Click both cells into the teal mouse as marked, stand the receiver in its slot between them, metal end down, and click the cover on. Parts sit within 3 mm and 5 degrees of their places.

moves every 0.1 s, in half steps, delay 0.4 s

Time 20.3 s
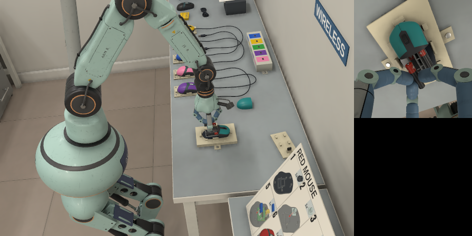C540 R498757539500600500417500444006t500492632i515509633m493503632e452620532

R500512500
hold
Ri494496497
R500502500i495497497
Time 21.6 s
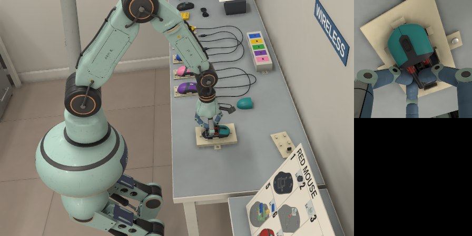C540 R499763539500600500419500441010t500489632i516509632m491504632e457624532

Ri506504502
Ri506503503
Ri505503503
Ri505503504
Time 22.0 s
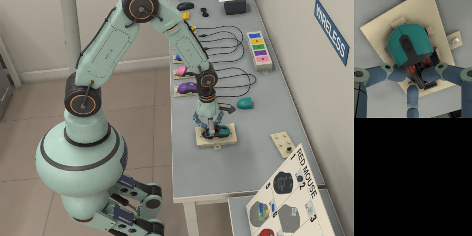C540 R499763539500600500419500441025t500480633i520512631m483509632e457624532

R500500498t500505500i500500503m504498500
R500490498i498499502
R500482498i497498501m504498500
R504482496t500504500i495497500m504498500
R506488494i495497500m504498500
R506496494t500504500i495497500m504498500
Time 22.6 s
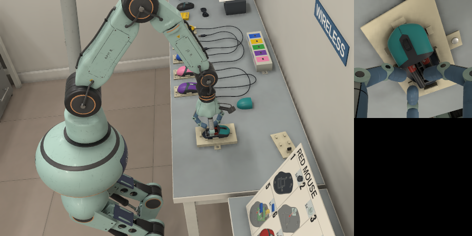C540 R499762539500600500419500441025t500482633i522512632m484509632e457624532

R504502496t500504500i495497500m504498500
R502508498t500504500i495497500m504498500
R502512500t500504500i495497500m504498500
R500516500t500505500i495497500m504497500
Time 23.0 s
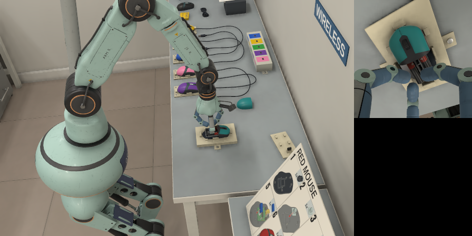C540 R499759538500600500419500441014t500488633i517510633m489506633e455622531

R500520500i495497500
R500524500i495497500
R500528500i495497499
Rt500503498i494497496m505495496
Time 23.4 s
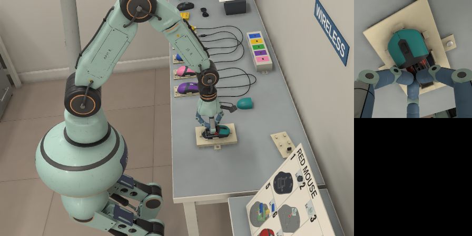C540 R500761538500600500419500441004t500492633i512507633m493504633e456623531

Rt500510493i486492489m513490489
Rt500516488i479488480m520486480
Rt500517487i478488479m521485478
R500518498t500516487m521486479
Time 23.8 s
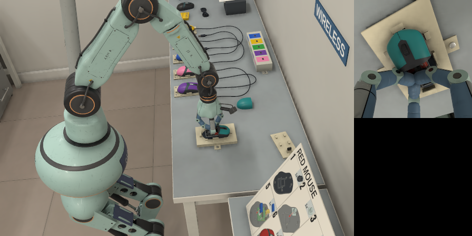C540 R500762538501600500419501441000t500495632i508504633m495505632e457624532

R500500498t500509492i485491486m514489486
R502478496500494502500t500496499i498499496m500497496
R510458495500464502500t500487502i508504501m490503501
R521450491500432500500t500487503i509506502m489505502
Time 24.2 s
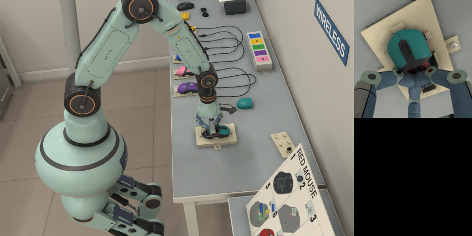C540 R500763538501600500419501441000t500496631i507504631m496505631e457624532

R537464482500414500500t500491502
R552480475500406500500
R560492472500406500500t500499500
R564496470500406500500m499500500
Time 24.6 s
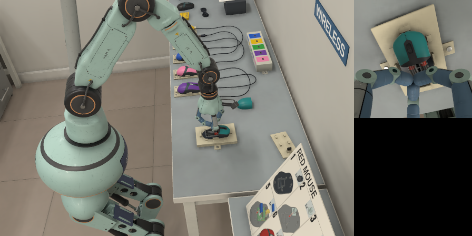C540 R502756537500600500437500422012t500485632i512507631m489507631e453621530

R566498468500404500500
R568500468500404498500
R568500468500404498500
R566500468500406498500
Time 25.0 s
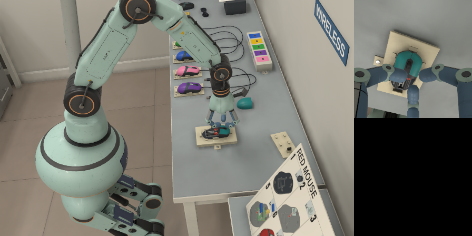C540 R513753532500600500493500400021t500482632i516509633m485509633e456623529

R566500468500406498500
R568500468500406498500
R568500468498406498500
R566500470498406498500
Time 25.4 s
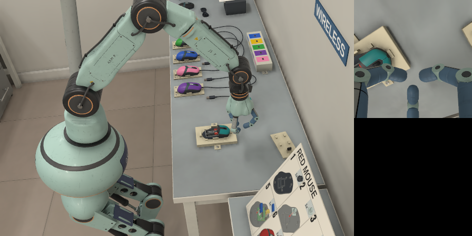C540 R528753525500600500561501421021t500482633i516509633m484509633e463629526

R566500470500404498500
R568500468500404498500
R566502468500404498500
R562506470500406498500
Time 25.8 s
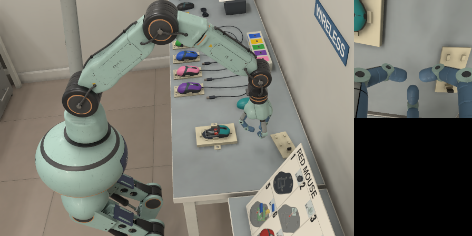C540 R542753518500600500598500480021t500482633i516509633m484509633e471638522

R558512474500406498500
R552516477498408498500
R535524482498420498500
R521528489500436498500
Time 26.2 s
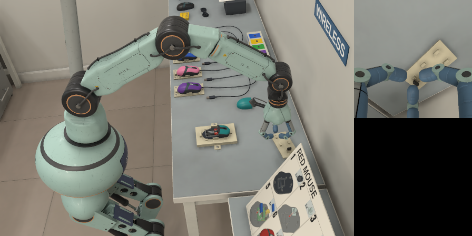C540 R557753511500600501587500549021t500482633i516509633m484509633e478649519

R508518497500462498500
R502506500
hold
hold
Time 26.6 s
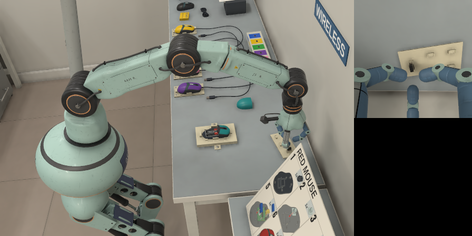C540 R567758506500600500536500593021t500482633i516509633m484509633e486665516

R500516498
R498530498
R498534500
R500528500
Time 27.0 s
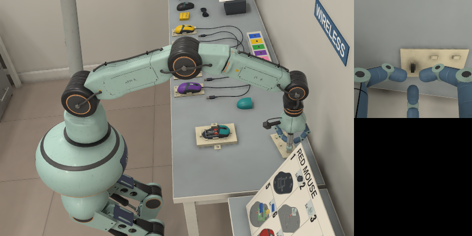C540 R567759506500600500531500595021t500482633i516509633m484509633e486666516

R500516500
hold
hold
Rt500505500i496497500m504498500
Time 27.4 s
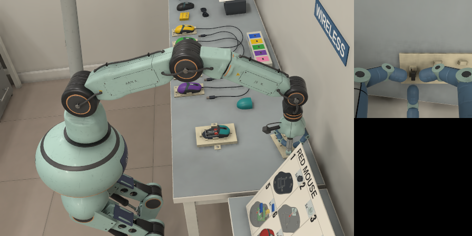C540 R567764506500600500531500595021t500482633i516509633m484509633e486668516

hold
Rt500505500i495497500m504498500
Rt500504500i495498500m504497500
Rt500504500i495498500m504497500
Rt500504500i495497500m504497500
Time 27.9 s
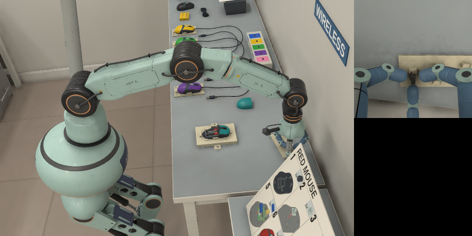C540 R567766506500600500531500595019t500483633i515509633m485509633e487669516

Rt500501499i498498498m502499498
Rt500502497i496497496m504498496
R500500500
R500494500t500502498i497498497m503499498
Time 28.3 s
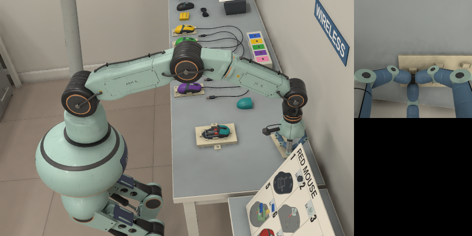C540 R567766506500600500531500595008t500489633i510506633m489506633e487669516

R500486500
R500480500
R500476500
R500472500
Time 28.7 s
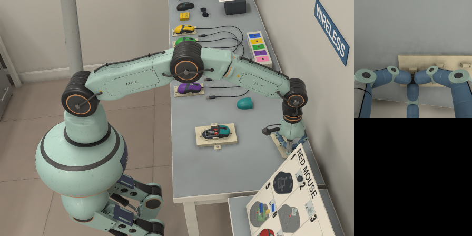C540 R567766506500600500531500595006t500489632i509505633m490505632e487669516

R500472500500500502500
R500482500
hold
hold
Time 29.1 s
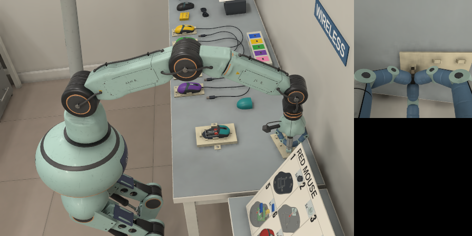C540 R567762506500600500531500595006t500489632i509505632m491505632e486667516

hold
R492486503500524500500
R479474509500552502500
R461476517498574502500
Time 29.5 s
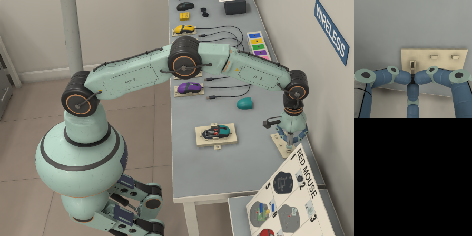C540 R567758506500600500531500595006t500489632i509505632m491505632e486665516

R444484524498588504500
R434490528500592504500
R430496529498594504500
R428500531498594504500
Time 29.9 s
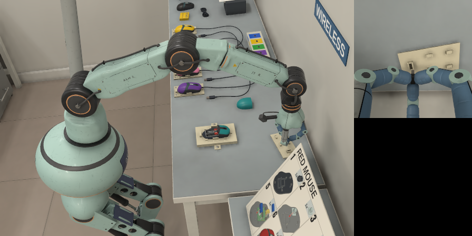C540 R562754508499600500561501579006t500489632i509505632m491505632e483658517

R426500533498596504500
R424500533498596504500
R424500531496594504500m502498499
R426500531496594504500
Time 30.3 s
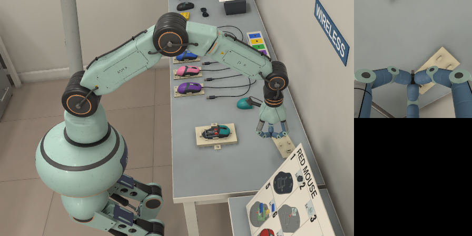C540 R549753514497600499595503530006t500489632i509505632m491505632e477647520

R428500531496594504500
R426500531494596504500
R426500531494594504500
R426500531494592504500
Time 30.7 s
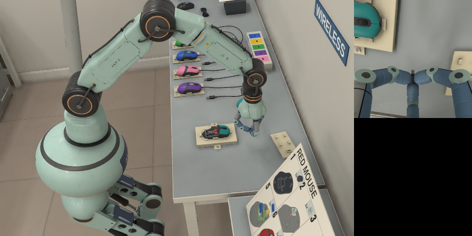C540 R531753522495600499588504453006t500489632i509505632m490505632e467633524

R428504529494594504500
R434508528494594504500
R442514526494592504500
R457522519494580502500
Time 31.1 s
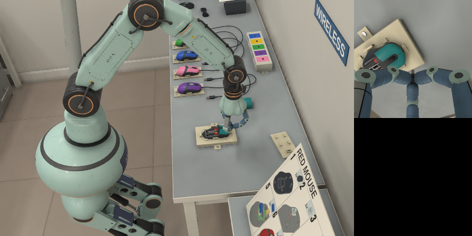C540 R514753529493600499536501407006t500489632i509505632m490505632e459626527

R475526510494562502500
R488518505496536502500
hold
R500500500500502500500
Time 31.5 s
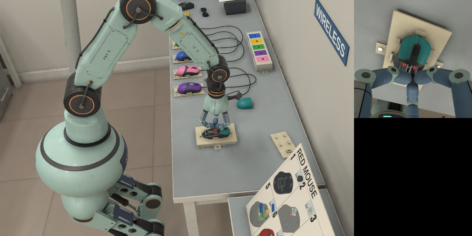C540 R502755534491600499477497403006t500489632i509505632m490505632e456623529

hold
R500502500500500504500
R500506498501500518500
R502510498502500528500
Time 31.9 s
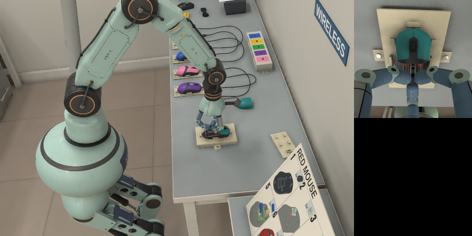C540 R500758535490600499456495411006t500489632i509505632m490505632e457624530

R504510498500500524500
R504508500499500512500
R500504504
R500502506
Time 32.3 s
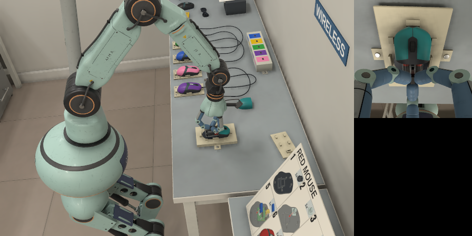C540 R500759534482598499456491411006t500489632i509505632m490505632e459625530

R502502502
R504502496500500498500t500501499i499497499m500500499
R500502496501500486500
R496502498502500474500
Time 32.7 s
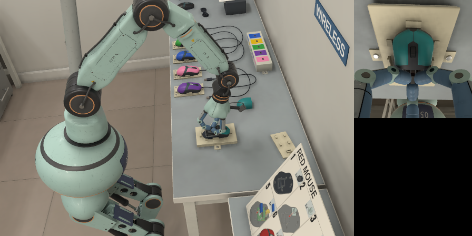C540 R500760535474597499457487411005t500489632i509506632m491504632e464630530

R494502500502500472500
R494504500502500476500
R496504500501500484500
R498504500501500492500
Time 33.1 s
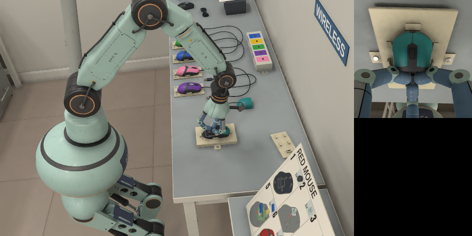C540 R500761535480598500456491411006t500488632i509505632m491504631e463629530

hold
hold
hold
Ri499499499
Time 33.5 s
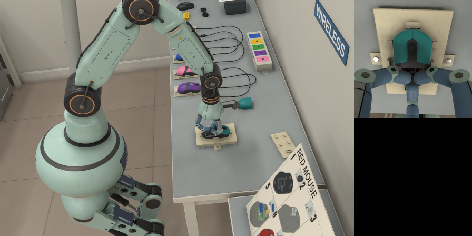C540 R500761535496600501455499411006t500488632i509505632m491505631e457624530

Rt500500499i499500500
Rt500498500i502501500m498501500
Rt500495500i504502500m496502500
Ri505502500m496503500
Ri504502500
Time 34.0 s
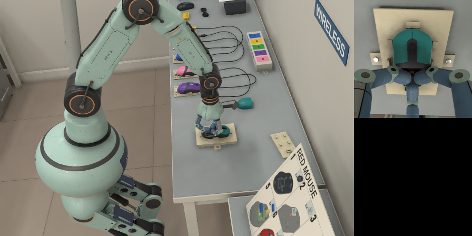C540 R500761535496600501455499411006t500488632i509505632m491505631e457624530

Rm498502501
Ri502501500m498501501
R500496500t500499501
R500486500m499501501
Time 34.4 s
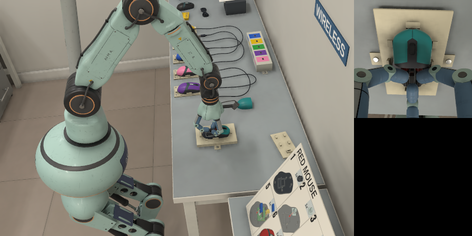C540 R500761535496600501455499411015t500484632i513507632m487507631e457624530

R500474500500500498500
R500462500498500496500
R498458500498500496500
R498464500500500496500
R500474500
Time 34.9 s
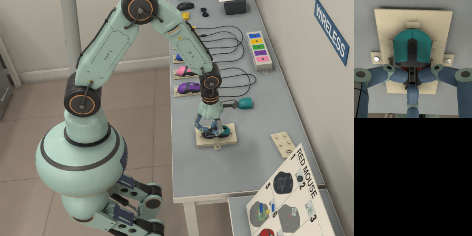C540 R500760535496600501455499411019t500483632i515509632m485508632e456623530

hold
hold
hold
Rt500497502i502501502m497501502
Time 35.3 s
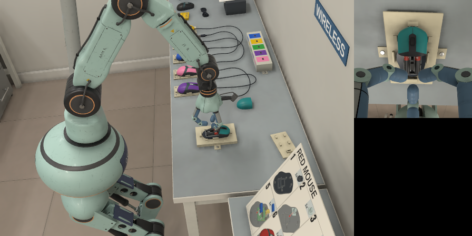C540 R500752534499600500455500411019t500482633i515509632m485509632e450618529

Rt500484511i514508511m486508511
Rt500461517i534520517m466520517
Rt500450512i547527512m453527512
Rt500456502i541524502m459524502
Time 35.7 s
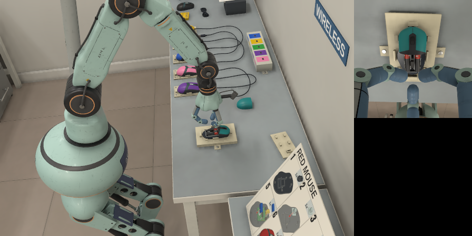C540 R500751534499600500455500411019t500482633i515509632m485509632e449618529

Rt500473497
Rt500488497
hold
hold
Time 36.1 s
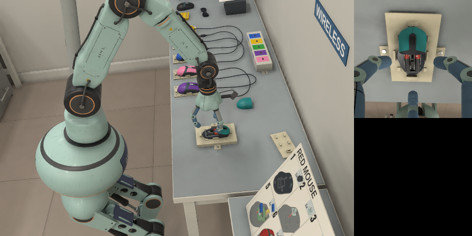C540 R500751534499600500455500411093t500445650i547527650m453527650e449618529

R515496517t500512500i490494500m510494500
R532494536t500513500
R548496557t500511499i491495499m509495499
R561498572t500506499i491495499m508495499
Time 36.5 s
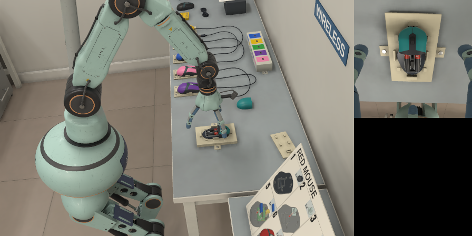C540 R500751534499600500455500411142t500418647i571541647m429541647e449618529

R569498579500498498500t500505500i490494500m509495500
R571498583t500505500i489494500m510494500
R569500583t500506500i489494500m510494500
R569500581t500507500i489494500m510494500
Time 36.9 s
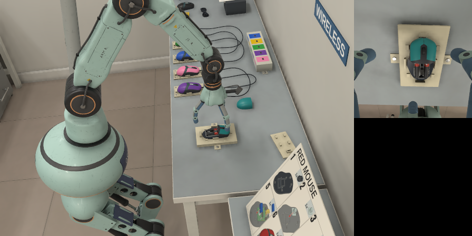C540 R508750544499600500455500411121t500432647i559534647m441534647e454621534

R567504577t500508500i489494500m510494500
R563506572t500508500i496497500m509495500
R546514555502498500500t500509500i496497500m504498500
R532520538t500509500i497498500m504498500
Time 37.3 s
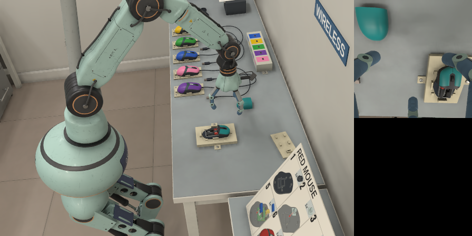C540 R521750559500600500456500410100t500438647i548528646m451528647e460628540

R515514519t500506500i499500500m501500500
R506506504500500498500t500507499i489494498m512493498
Rt500504500i499499500m501499500
Rt500509499i489494498m510494498
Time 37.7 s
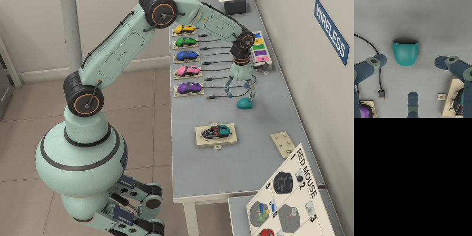C540 R534751574499600500456499410078t500448647i539523646m461522647e468639547

Rt500501501i504502501m496503501
R500512500500502500500
R500528502500504500500
R500538502500506500500t500499500m497501500
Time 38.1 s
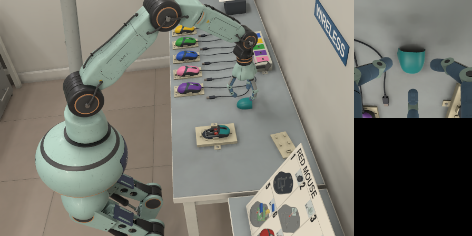C540 R536753577500600500456500410062t500457646i533519646m468519646e470642549

R502542502
R502538502500502500500
R500530500
R500516500
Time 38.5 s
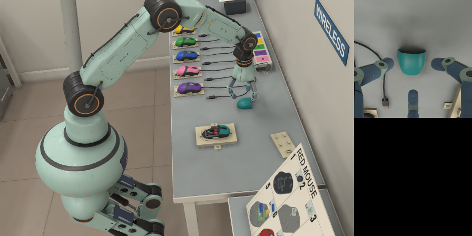C540 R536757577500600500455500411067t500458647i536521647m465521647e471644550

hold
hold
hold
Rt500505500i496498500m505498500
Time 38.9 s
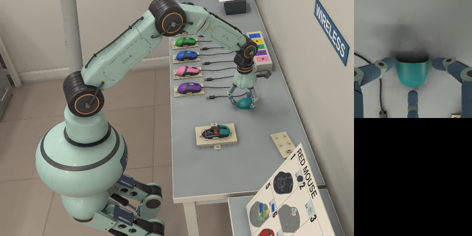C540 R537764577500600500453500412068t500458647i536521647m464521647e473648551

hold
Rt500505500i496498500m505497500
Rt500506500i495497500m504497500
Rt500503499i497498499m503498499
Ri496498499m504498499
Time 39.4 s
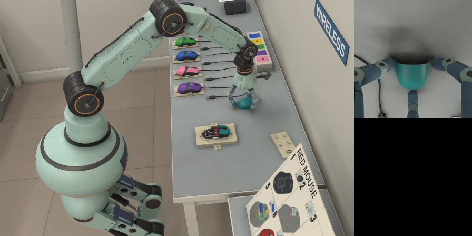C540 R537765577500600500453500412061t500462647i534520647m467520647e473648551

R500492500
R500478500t500503499
R500464500
R500456500
R500464500
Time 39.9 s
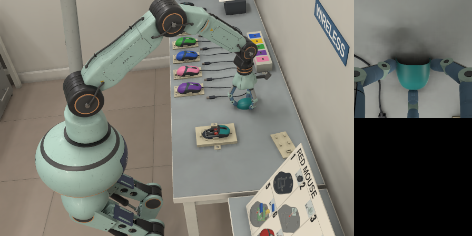C540 R537764577500600500453500412059t500463647i533519647m468519647e473648551

R500482500
R500496500
hold
hold
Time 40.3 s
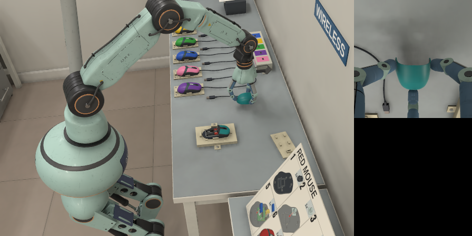C540 R537757577500600500453500412059t500463646i533519647m468519647e471644550

R491482489
R478468474
R455468449
R437480428
R429492421
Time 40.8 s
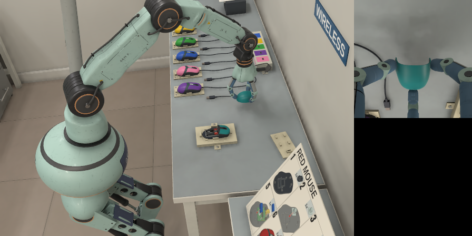C540 R536755577500600500453500412059t500463646i533519647m468519647e470642549

R427498417
R427500417
R425500417500498502500
R427502419
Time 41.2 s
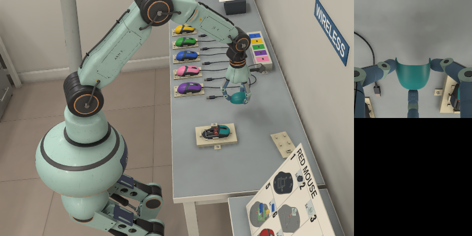C540 R528750567500600500453500412059t500463646i533519647m468519647e464632543

R435504426
R448510440498500500500
R463516459
R481512479
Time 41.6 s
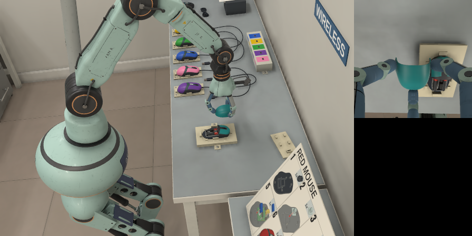C540 R509749547500600501454501411059t500463646i533519647m468519647e452620533

hold
R500500500
hold
R500502500
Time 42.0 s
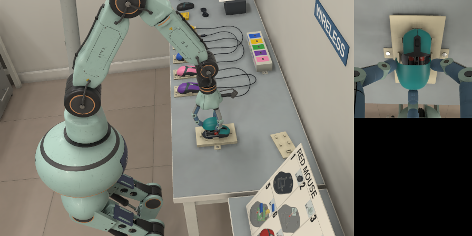C540 R499752535500600500454501411059t500463646i533519647m468519647e449618529

R502512500
R502524502
R502530502
R502528500
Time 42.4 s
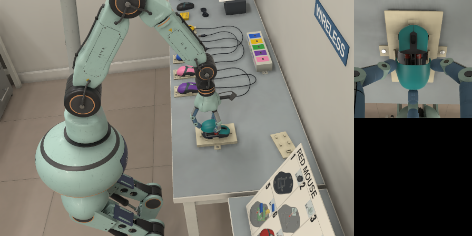C540 R499752535500600500454500411059t500463646i533519647m468519647e449618529

R502518500
R504508500
R502504500
R500504500
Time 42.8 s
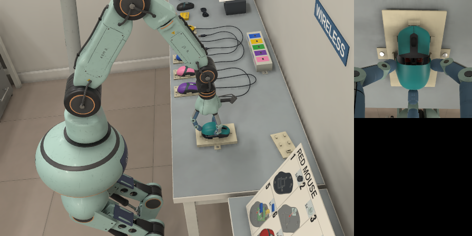C540 R499757535500600500454500411059t500463646i533519647m468519647e453621530

hold
hold
hold
Rt500501500i498498500m502499500
